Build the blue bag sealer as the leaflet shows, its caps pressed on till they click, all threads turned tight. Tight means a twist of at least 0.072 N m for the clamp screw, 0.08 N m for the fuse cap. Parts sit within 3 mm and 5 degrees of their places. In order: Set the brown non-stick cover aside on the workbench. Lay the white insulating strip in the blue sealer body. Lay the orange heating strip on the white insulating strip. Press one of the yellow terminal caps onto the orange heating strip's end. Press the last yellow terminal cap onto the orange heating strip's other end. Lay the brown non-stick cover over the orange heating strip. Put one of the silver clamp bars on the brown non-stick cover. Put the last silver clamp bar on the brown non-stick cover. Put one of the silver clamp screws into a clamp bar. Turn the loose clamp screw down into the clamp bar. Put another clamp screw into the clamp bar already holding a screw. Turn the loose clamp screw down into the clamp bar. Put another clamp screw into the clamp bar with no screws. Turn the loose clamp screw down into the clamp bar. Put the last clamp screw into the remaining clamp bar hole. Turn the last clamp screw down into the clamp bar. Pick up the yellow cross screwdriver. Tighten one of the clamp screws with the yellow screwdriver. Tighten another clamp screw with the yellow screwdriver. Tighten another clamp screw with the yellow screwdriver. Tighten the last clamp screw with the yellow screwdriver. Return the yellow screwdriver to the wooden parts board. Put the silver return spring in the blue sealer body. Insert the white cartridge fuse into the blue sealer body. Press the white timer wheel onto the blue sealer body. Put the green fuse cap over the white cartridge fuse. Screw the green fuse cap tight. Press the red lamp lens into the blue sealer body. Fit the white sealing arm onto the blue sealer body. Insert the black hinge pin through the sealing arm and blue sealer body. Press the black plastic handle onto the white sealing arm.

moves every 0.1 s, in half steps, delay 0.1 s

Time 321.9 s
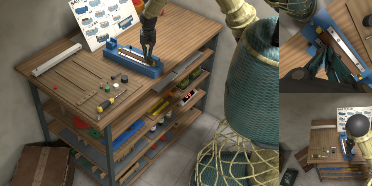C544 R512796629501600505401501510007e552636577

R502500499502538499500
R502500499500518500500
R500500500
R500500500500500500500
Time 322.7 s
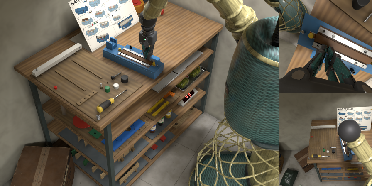C544 R513796629503600504409501542008e549640568

hold
hold
R500498500500490500500
R498498500500474500500
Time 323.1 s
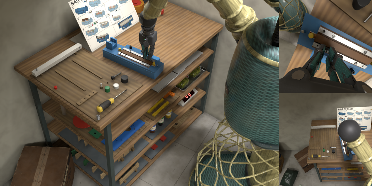C544 R513796629503600505409501541014e549640568

R496498501500450500500
R496500501500426500500
R494500500500406500500
R494500500500392502500
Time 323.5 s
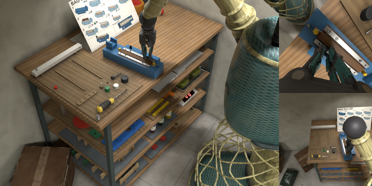C544 R512796629502600505400501507014e552636577

R493500496500388502500
R493498494500386500500
R494498492500386500500
R494498492500386500500
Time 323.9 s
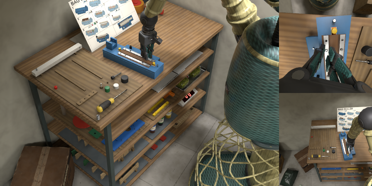C544 R510796628497600504427501432014e558630597

R498500493500388500500
R498500491500388500500
R500500492500388500500
R504500493500386500500
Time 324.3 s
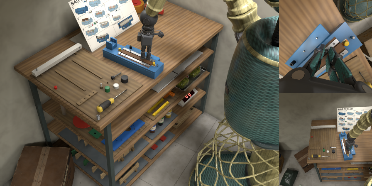C544 R509795627495600500503501400014e563629616

R506500493498386500500
R506500493498388500500e527516587
R506500493500388500500e526520585
R507498496500386502500e527526589
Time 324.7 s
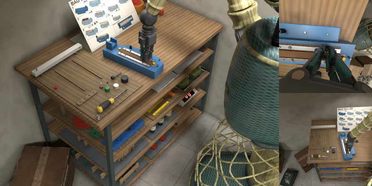C544 R510795626498600496583500445014e570633639

R509498498500386502500
R508500500500388500500
R508502500500388500500
R508500502500386500500
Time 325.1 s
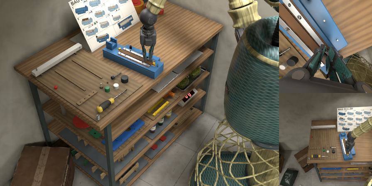C544 R512795625501600496599500516014e574638654

R507500504500386500500
R507500506500390500500
R505500505500400500500
R503500505500414500500
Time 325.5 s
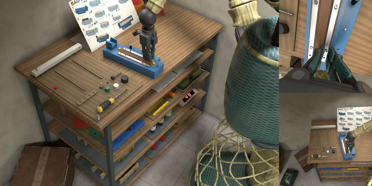C544 R513795627504600498554500584014e579649673

R501500502500438500500
R500500500500462500500
hold
R500500498500496500500
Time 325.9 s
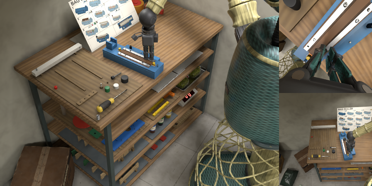C544 R513795628504600500509499600014e581655680

hold
hold
R500498500500500500485
hold
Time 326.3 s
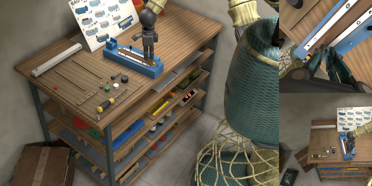C544 R513795628504600501507499600014e581655681

hold
hold
R500500498500508500500
R500500498500518500500
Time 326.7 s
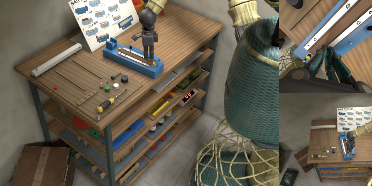C544 R513795628504600500507499600007e581655681

R501500496500538500500e498488485
R501500494500562500500
R500500494500584500500
R498500493500602498500
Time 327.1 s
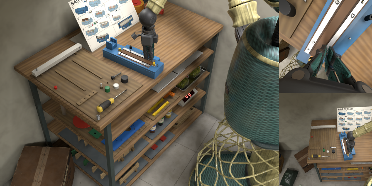C544 R513795627504600498541500591007e580650674

R496500493500612498500
R495500495500614498500
R493500494500614498500
R493500496502614499500
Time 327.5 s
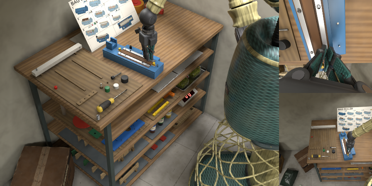C544 R512795626502600495591500542007e577642662

R492500498502614499500
R492500500500614498500
R493500502500614500500
R493500502502612500500
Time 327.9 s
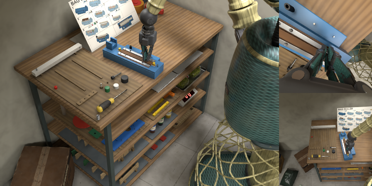C544 R510795626498600495586500450007e570632637

R495500505502612499500
R497500505500614498500
R496500507500614498500
R498500508500614498500
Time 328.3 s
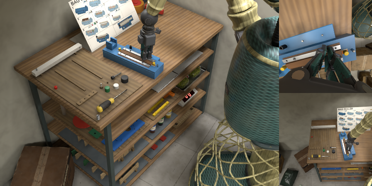C544 R510795627495600498530500405007e566630622

R500500506502612499500
R502500507502612499500
R504500507502614500500
R505500505502614500500
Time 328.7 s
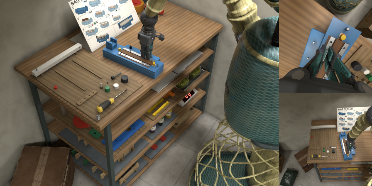C544 R510796628496600502448500414007e560630604

R507500504500612498500
R507500504500612498500
R508500502502606499500
R506500500502594499500
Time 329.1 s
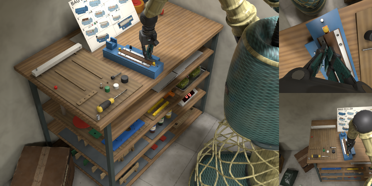C544 R512796629500600504400500492007e553635580

R504500499502574499500
R504500499500550498500
R502500500500526498500
hold
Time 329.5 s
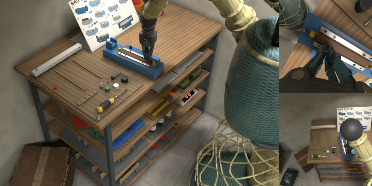C544 R513796629502600504407501538007e550639570

R502500500500502500500
hold
hold
R500500500502498500510
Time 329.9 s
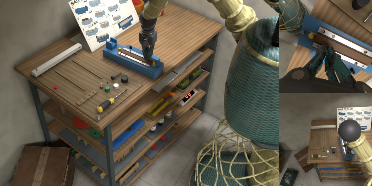C544 R513796629503600504409501542007e549639569

R500500500502500500508
R500500500500500500500
hold
R500498500500494500500
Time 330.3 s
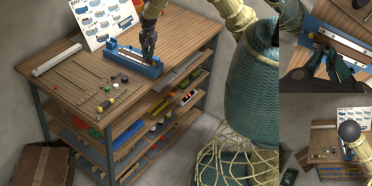C544 R513796629503600505409501542015e549640568

R500498500500482500500
R498498500500462500500
R496500501500438500500
R494500500500416500500
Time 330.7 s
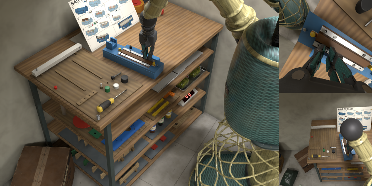C544 R512796629502600505404501528015e550638572

R494500500500398500500
R492500498500388500500
R493500496500386502500
R493498494500388502500
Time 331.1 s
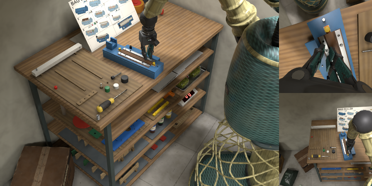C544 R511796629499600505409501458015e556632590

R496498493500388500500
R496500491500386500500
R498500491500386500500
R500498494500388500500
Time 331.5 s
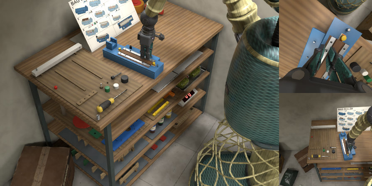C544 R509796627495600501482500402015e563629614

R502498492500388500500
R504500491500388500500
R504500493500386500500
R505500495500386500500
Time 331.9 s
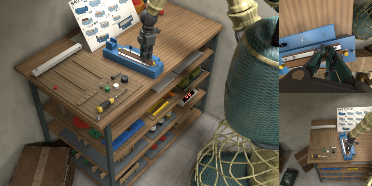C544 R510795626496600498553500415015e567630628

R507500496500388500500
R509500496498388500500
R509500498498386500500e527536596
R508500500500386502500e524540591
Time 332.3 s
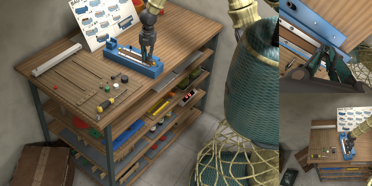C544 R511795625500600496599500484015e573636648

R508500500500388502500e525546589
R508500502500388500500e525552589
R507500506500386500500
R504500507500394500500
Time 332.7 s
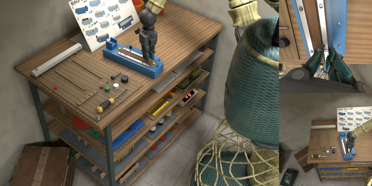C544 R513795626503600497570500571015e579648672

R503500505500406500500
R503500503500426500500
R502500500500450500500
R502500500500474500500
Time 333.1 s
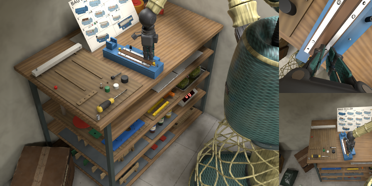C544 R513795628505600500515499599015e582656681

R500500500500490500500
hold
hold
R500500498500502500485
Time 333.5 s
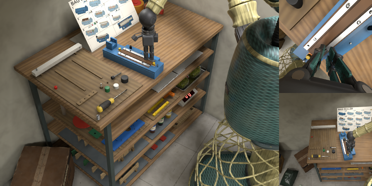C544 R513795628505600500506499600015e582656682

hold
hold
hold
hold
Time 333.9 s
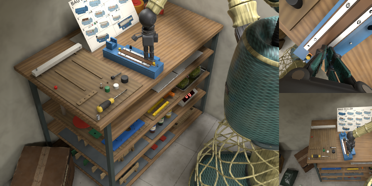C544 R513795628505600500507499600007e582656681

R500498498500510500500
R500498498500526500500
R499498496500550500500
R500498494500574498500e489468462
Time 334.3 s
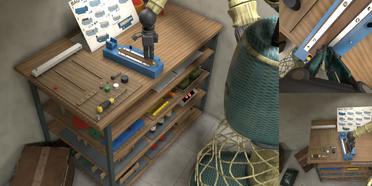C544 R513795627504600500516500599007e581655680

R498498493500596498500
R496498493500608498500
R494500492502612500500
R493500494502614499500
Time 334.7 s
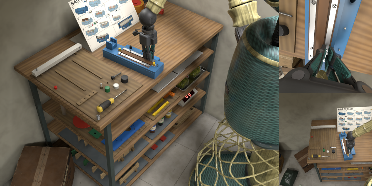C544 R513795626503600496573500568007e578647669

R493500496500614498500
R492500498500614498500
R492500500502614499500
R491500502502614499500
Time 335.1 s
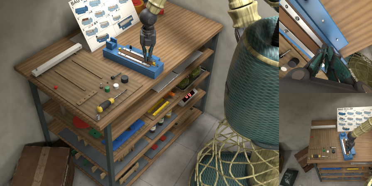C544 R511796625499600495598500480007e572634645

R493500502502614499500
R495498505500612500500
R497498505500612500500
R497500505502614499500
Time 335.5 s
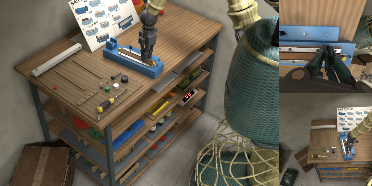C544 R510796626496600496558500419007e568631630

R499500506502614499500
R500500506500612498500
R502500507500612498500
R504500507500614498500
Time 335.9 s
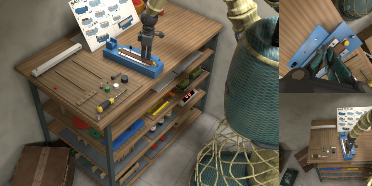C544 R510796628495600501478500403007e562629612

R505500505502614499500
R507498504502612499500
R508498502500612498500
R508498502500612498500
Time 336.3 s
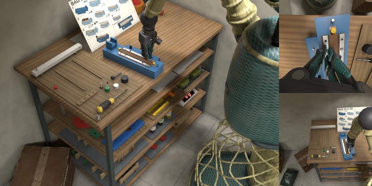C544 R511796629498600504412500452007e556631593

R506498500500602498500
R507498498502586499500
R504498499502560499500
R502498499500536498500
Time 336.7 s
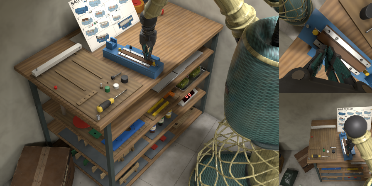C544 R512796629502600504403501525007e551637574

R502498499500516500500
R500498500500506500500
hold
hold
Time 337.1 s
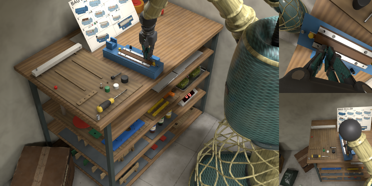C544 R513796629503600504409501542007e549639569

R500498500500498500510
R500498500500498500508
hold
hold
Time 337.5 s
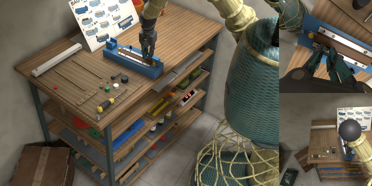C544 R513796629503600504409501541015e549639569

hold
R500500500500490500500
R498500500500474500500
R498498501500448500500
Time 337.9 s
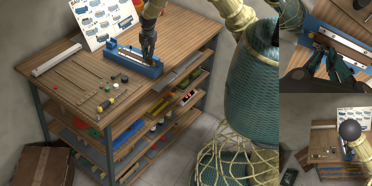C544 R512796629503600505407501536015e550638571

R496498501500426502500
R494500499500406502500
R492500498500392500500
R493500496500388500500
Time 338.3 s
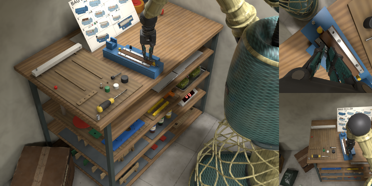C544 R511796629500600505401500488015e554634583

R493498496500388502500
R495498495500386502500
R496500493500386500500
R496500491500388500500
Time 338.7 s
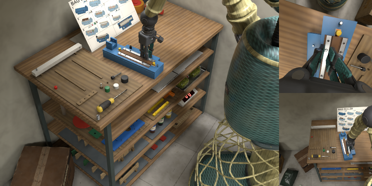C544 R510796628496600503443500418015e560629604

R496498491500388500500
R502498492500386502500
R504500493500386502500
R504500493500388500500
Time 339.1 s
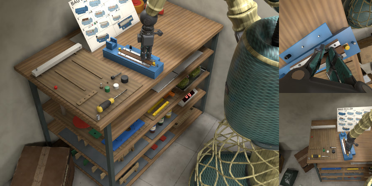C544 R509795627495600499524500403015e565629622

R504500493500388500500
R506500493500386500500
R509500496500386500500
R509500498500388500500
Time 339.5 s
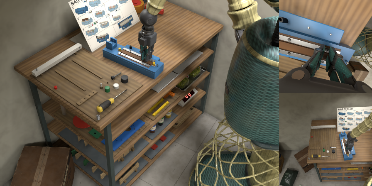C544 R510795625498600496589500454015e571633641

R509500498500388502500
R508500500500388502500
R509500504500388500500e523548586
R507500506500386500500e521552580
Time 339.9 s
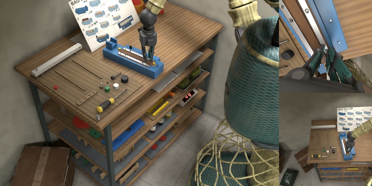C544 R512795626502600496589500545015e578644666

R505500503500388500500e521554573
R505500503500400500500
R503500505500414500500
R501500502500438500500
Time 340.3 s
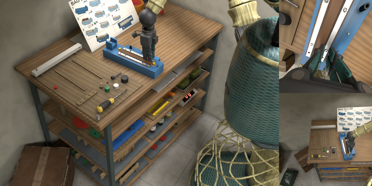C544 R513795627504600499539500592015e581653677

R500500500500462500500
R500500500500482500500
hold
hold
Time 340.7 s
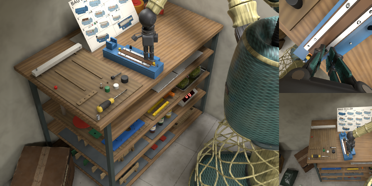C544 R513795628504600500507499600015e582657682

R500498498500502500484
hold
hold
hold
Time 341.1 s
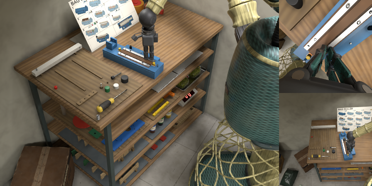C544 R513795628504600500507499600008e582657682

R502500500500502500500
R502500499500512500500
R502500499500526500500
R501500496500550500500e492478475
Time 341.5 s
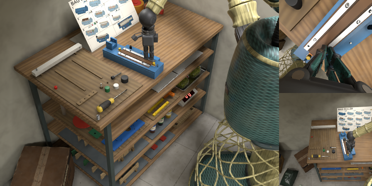C544 R513795628504600500510500599007e582656682

R500500494500574498500
R498500493500594498500e483458446
R498500493500608498500
R496500493502614499500
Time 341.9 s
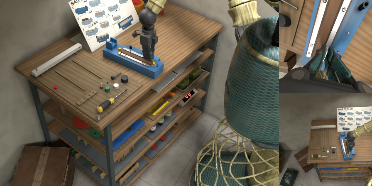C544 R513795627504600497557500582007e580650674

R495500495502614499500
R493500496500614498500
R492500498500616498500
R492500500500616498500
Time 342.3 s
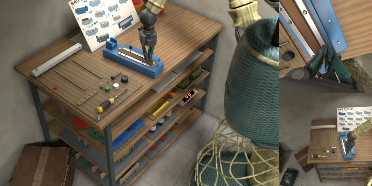C544 R512795626500600495599500512007e575639656

R494500500502614499500
R493500502502614499500
R495500505500614498500
R495500505500612498500
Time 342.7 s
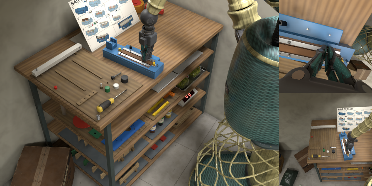C544 R510796626497600496574500433007e569632635

R497500505502612499500
R498500508502614499500
R500500508502614499500
R502500507502614500500
